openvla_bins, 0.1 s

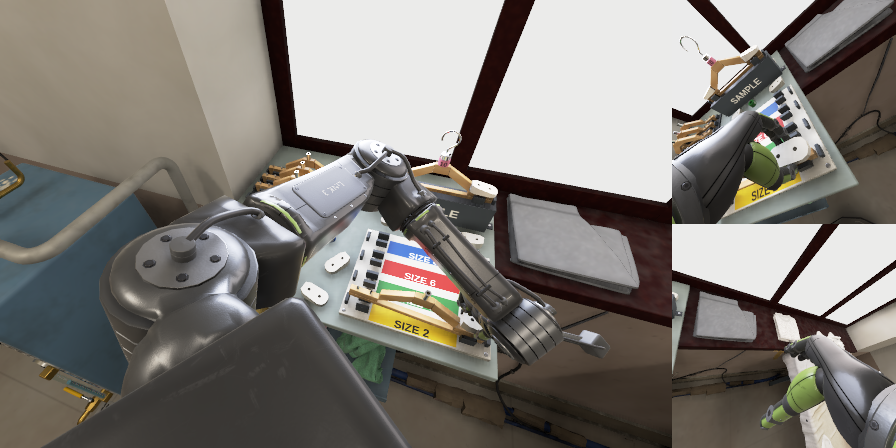R 517 47 281, 0 67 74, 81 -43 39, 96, tips 15 -12 123, 21 106 124, 4 106 125, -13 107 122, -28 104 102. L 282 196 589, 0 68 74, -26 71 -65, 32, tips 15 -24 124, 24 -70 125, 7 -71 125, -10 -43 56, -22 -42 51. Base. Head 54 48. Camera 640, 0 -67 -74

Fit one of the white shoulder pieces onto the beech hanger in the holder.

128 128 128 128 128 128 255 128 128 128 128 128 128 128 128 128 128 128 128 128 128 128 128 128 128 128 128 128 44 128 128 128 128 128 128 128 128 128 128 128 128 128 128 128 128 128 128 128 128
